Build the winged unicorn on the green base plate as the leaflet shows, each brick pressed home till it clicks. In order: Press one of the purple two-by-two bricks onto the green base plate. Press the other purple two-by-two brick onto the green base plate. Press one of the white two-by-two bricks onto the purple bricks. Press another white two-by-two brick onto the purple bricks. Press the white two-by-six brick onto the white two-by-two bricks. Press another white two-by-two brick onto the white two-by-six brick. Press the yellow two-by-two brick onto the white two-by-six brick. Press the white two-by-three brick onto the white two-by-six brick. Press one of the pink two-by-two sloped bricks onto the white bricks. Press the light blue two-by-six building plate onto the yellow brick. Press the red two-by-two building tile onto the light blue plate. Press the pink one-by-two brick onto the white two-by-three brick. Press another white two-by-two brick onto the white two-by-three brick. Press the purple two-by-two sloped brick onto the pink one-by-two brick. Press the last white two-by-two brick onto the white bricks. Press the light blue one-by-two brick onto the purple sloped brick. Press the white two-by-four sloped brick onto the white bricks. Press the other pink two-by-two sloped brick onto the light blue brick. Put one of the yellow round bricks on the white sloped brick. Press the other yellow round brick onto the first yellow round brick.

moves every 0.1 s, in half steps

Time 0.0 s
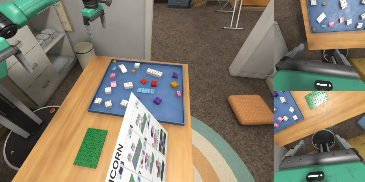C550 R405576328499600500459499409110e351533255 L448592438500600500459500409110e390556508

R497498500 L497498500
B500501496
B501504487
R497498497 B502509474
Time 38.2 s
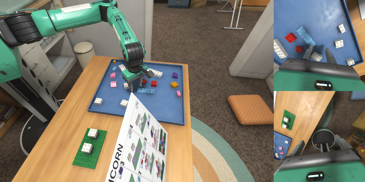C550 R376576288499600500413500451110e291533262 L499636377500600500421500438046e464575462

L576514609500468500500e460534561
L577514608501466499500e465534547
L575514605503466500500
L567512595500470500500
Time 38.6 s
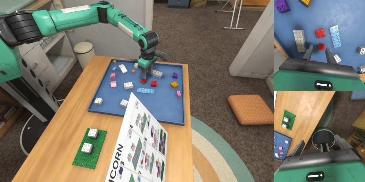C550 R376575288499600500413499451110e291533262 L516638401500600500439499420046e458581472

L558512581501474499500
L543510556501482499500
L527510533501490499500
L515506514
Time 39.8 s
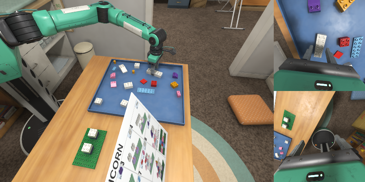C550 R376576288499600500413499451110e291533262 L526645415500600500452500412046e457581473

L506542497
L503526500
hold
L503506500
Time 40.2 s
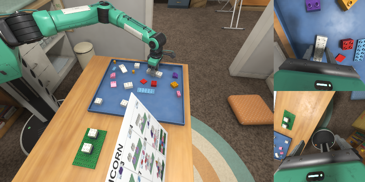C550 R376576288499600500413499451110e291533263 L526649415500600500452500412046e457581472

L504506498500500500460
L504506498500500500460
L503504500500500500460
L503504500500500500490
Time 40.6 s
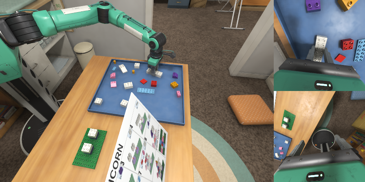C550 R376576288499600500413499451110e291533263 L526649415501600500452500412031e457581472

L501504499500500500490
L503504497501500501490
hold
L503506500499500501500
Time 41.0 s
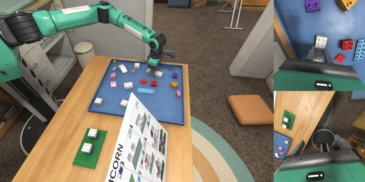C550 R376576288499600500413499451110e291533263 L526649415500600500452500412031e457581472

L503506500
hold
hold
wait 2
L503490500
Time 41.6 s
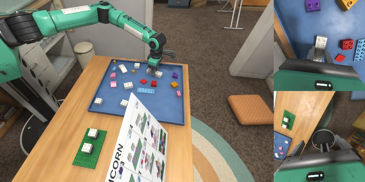C550 R376576288499600500413499451110e291533263 L526649415500600500452500412031e457581472

L501472499
L501464496
L498464490500504500500
L485468472500510500500
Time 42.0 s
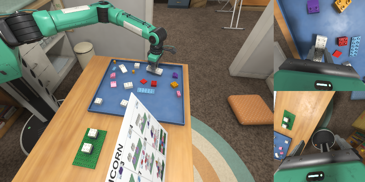C550 R376576288499600500413499451110e291533263 L526641414500600499451500413031e457581473

L470476453501514501500
L454482430501522501500e500502500
L440486412500530500500e507504490
L434490403499532501500
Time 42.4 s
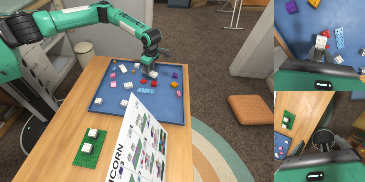C550 R376576288499600500413499451110e291533263 L515636400501600500437501422031e458581471

L430494399499534501500
L427498399500534503500
L430496399499534501500
L431498398499534501500
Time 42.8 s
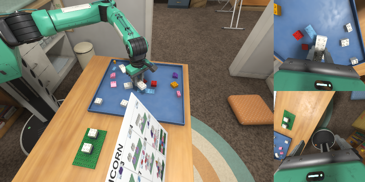C550 R376576288499600500413499451110e291533262 L499633378501600500419501441031e464575462

L430498399499534501500
L430498396499534501500
L428500398499534501500
L430502399500534500500e528464417
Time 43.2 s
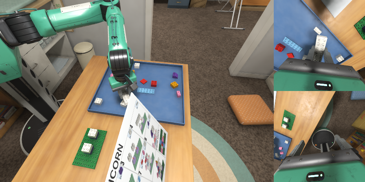C550 R376576288499600500413499451110e291533263 L482632356500600500407500464031e472569447

L430502399500532500500e526460404
L431500398499532501500e520460399
L430504399499534501500e515464393
L430504399500534500500e509470388
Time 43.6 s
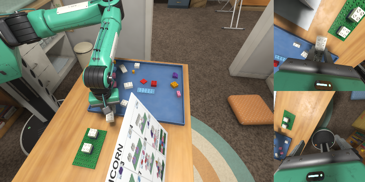C550 R376576288499600500413499451110e291533263 L466632334500600500401500489031e476561424

L431506401499534501500e502474387
L439510410499530501500
L448514424499524501500
L463520446500518500500
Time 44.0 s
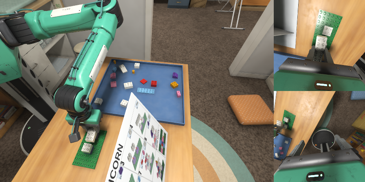C550 R376576288499600500413499451110e292533263 L453633316500600500400500510031e476557401

L479522467500512500500
L492516485
hold
hold
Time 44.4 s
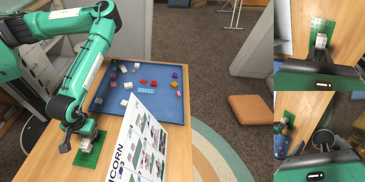C550 R376576288499600500413499451110e292533263 L448636310500600500401500517031e475558395

hold
hold
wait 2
L504502498
hold
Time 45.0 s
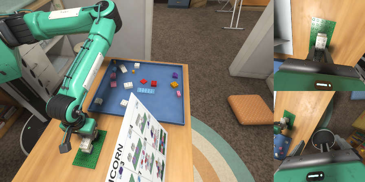C550 R376576288499600500413499451110e292533263 L449636310500600500401500517031e475558395

hold
L503504500
hold
L501506499
L500510497499502501500
L500514494
L503516494
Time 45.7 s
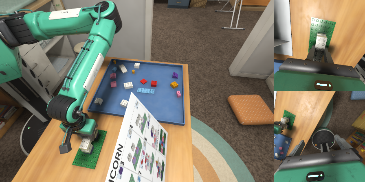C550 R376576288499600500413499451110e292533263 L448637309500600500402500518031e475559395

L503512494
hold
hold
hold
L503512500
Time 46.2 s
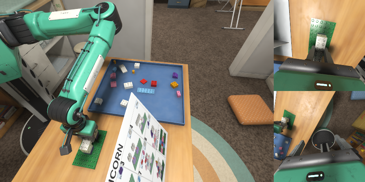C550 R376576288499600500413499451110e292533263 L448638309500600500402500518031e475559394

L504520501
L504526501e498496493
L506532503
L506530503
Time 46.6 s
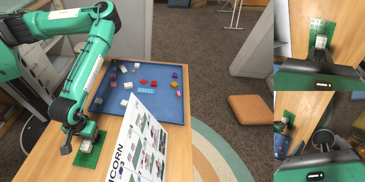C550 R376575289500600500413500451110e292533263 L448639309500600499402500518031e475559394

hold
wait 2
L504516501
L503508500503500500510
L503506500503500500509
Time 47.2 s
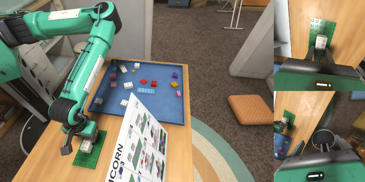C550 R376576288499600500413499451110e292533263 L448640309500600500402500518041e475559394

L503504500
hold
L500498500
L501486499
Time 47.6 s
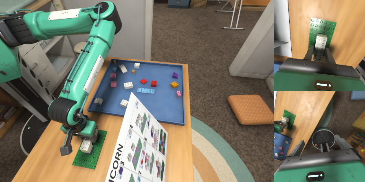C550 R376575288499600500413500451110e292533263 L448639309500600500402500518040e475559394

L504472498
L503464503
L502466510
L503476532500502500500
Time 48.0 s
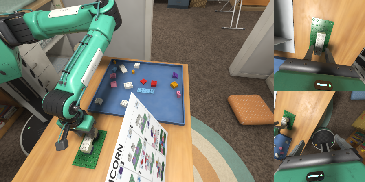C550 R376576288499600500413500451110e292533263 L448631311500600500402500518040e475556397

L504488561
L505502595501504501500e508502592
L504512619e504514616
L502522630500504500500e496528628
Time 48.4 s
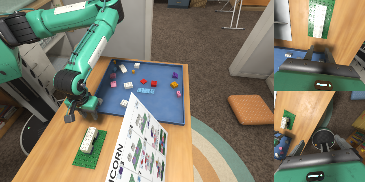C550 R376576288499600500413500451110e292533263 L449631333500600500402500520040e477558417

L502530633500506500500e487538638
L502532622501504501500
L502534603501504501500
L503532573
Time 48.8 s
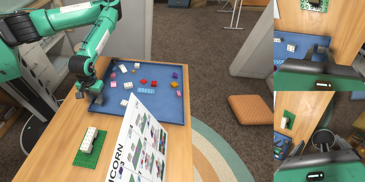C550 R376576288499600500413499451110e291533262 L449637358500600499403500524040e472568445

L503528544
L502518518
hold
hold
hold
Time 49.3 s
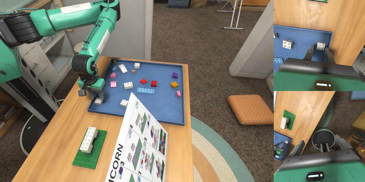C550 R376576288499600500413500451110e291533262 L449640362500600500403500524040e470571451

L497518503
L492530506
L493528504
L500522500
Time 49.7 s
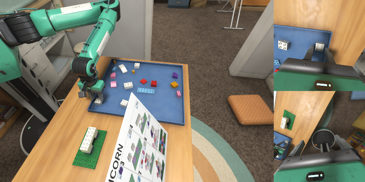C550 R376576288499600500413499451110e292533262 L447644363500600500403500524040e470571451

L503528500
L503538500
L503528500
hold
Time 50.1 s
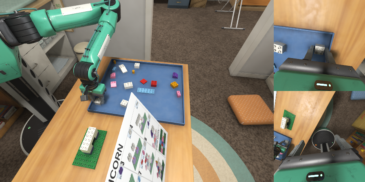C550 R376576288499600500413499451110e291533262 L447649363500600500403500524040e470571450

hold
L503502500500500500460
hold
hold
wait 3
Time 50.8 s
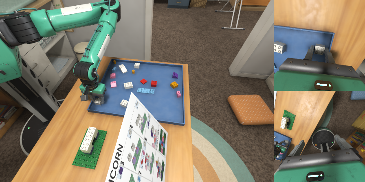C550 R376576288499600500413499451110e291533262 L447649363500600500403500524031e470571450

hold
hold
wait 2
L501490499
L501474499
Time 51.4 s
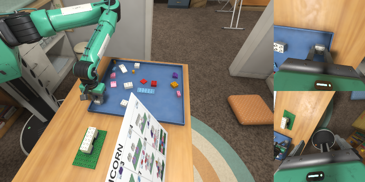C550 R376576288499600500413499451110e291533262 L447647363500600499403500524031e470571450

L501464496
L504460490
L505458469501498501500
L508460445
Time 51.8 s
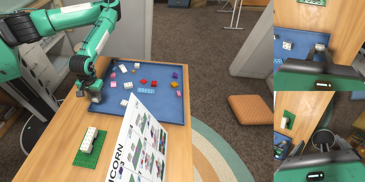C550 R376575289499600500413499451110e291533262 L447637358500600500403500523031e471570448

L508464418500496500500
L509468396
L510474386500496500500
L510480386500494500500e513462383
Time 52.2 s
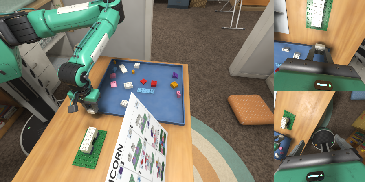C550 R376576288499600500413499451110e292533262 L449630336500600501402500520031e476563426

L509490396e505468395
L510500411499496499500e500478409
L508512436
L506520462
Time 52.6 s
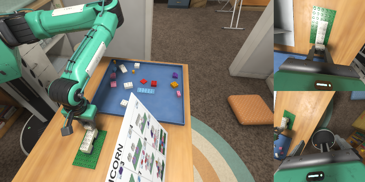C550 R376576288499600500413499451110e292533263 L450630319500600501402500518031e477559407

L504518484
hold
L503504500
hold
hold
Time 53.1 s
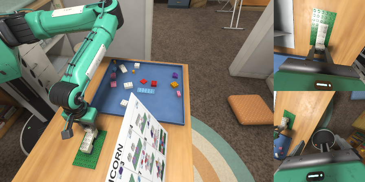C550 R376576288499600500413499451110e292533263 L450631317500600500402500518031e477559405

L504508498
L504514496
L503516494
L501514496
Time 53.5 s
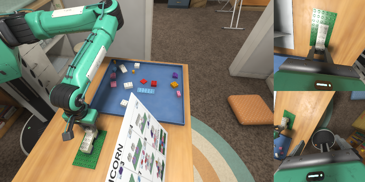C550 R376576288499600500413499451110e291533263 L450633317500600500402500518031e477560404

hold
hold
L503512500
L504518501
L504522501
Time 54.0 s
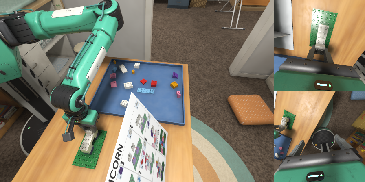C550 R376575288499600500413500451110e292533263 L450634317500600500402500518031e477560404

L504524501
hold
hold
L504514501
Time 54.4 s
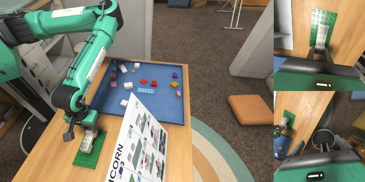C550 R376576289499600500413500451110e292533263 L450634317500600500402500518031e477561403

L503506500501500501510
L503504500501500501509
L501498499
L500484500
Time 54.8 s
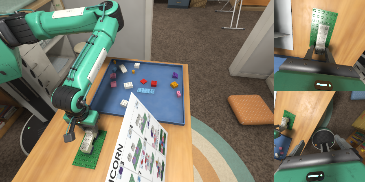C550 R376576288499600500413499451110e292533263 L450635317500600500402500518040e477561404

L503472500
L506464500e497476506
L510464507500498500506
L522474520500494500500
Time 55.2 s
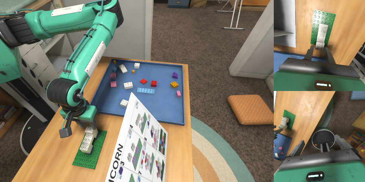C550 R376576288499600500413499451110e292533263 L450626317500600500401500517042e476557406

L541486538500492500500
L562496557500488500500
L576504571500484500500
L585510579501482501500e493514589
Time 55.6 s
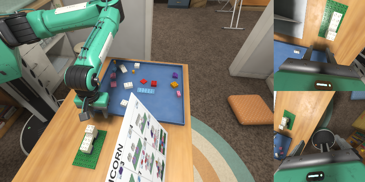C550 R376576288499600500413500451110e292533263 L463624329500600500400500508046e477561421

L589514580501482501500
L592516577500482500500
L593518576500482500500
L595520574501482499500
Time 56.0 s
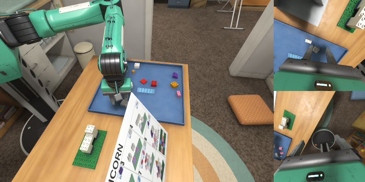C550 R376576288499600500413500451110e291533263 L480626345500600499400499496046e474566439

L597522571501482499500
L599524570501482499500
L600524569501482501500
L600522566501482501500
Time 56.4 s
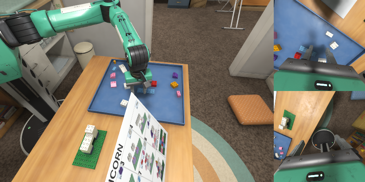C550 R376576288499600500413500451110e291533263 L504631362499600500402499480046e471570448

L601522564501482499500
L604522561501482499500e495498509
L605522560501482499500e500494497
L607522556500482497500e504494487
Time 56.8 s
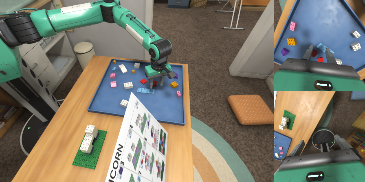C550 R376575288499600500413499451110e291533262 L526634377499600500406499467046e471570448

L607522553500484497500e508494477
L599520546500484500500
L585518538500486500500
L562516525501490499500
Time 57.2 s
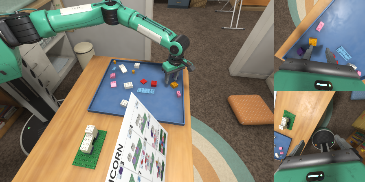C550 R376576288499600500413499451110e291533262 L547638387499600500410499456046e474569439

L540512513
L521510503501498499500
hold
hold
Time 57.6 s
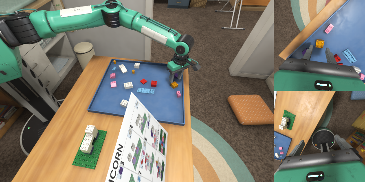C550 R376576288499600500413499451110e291533262 L552640389500600500412500453046e475569435

L504504498
L504508498
L505524494
L507542490500498500500
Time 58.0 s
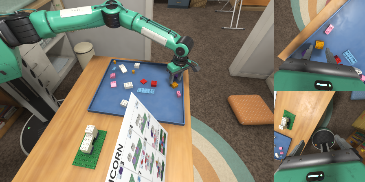C550 R376576288499600500413499451110e291533262 L552642388500600500412500453046e475570434

L507550493
L506544497
L504528498
hold
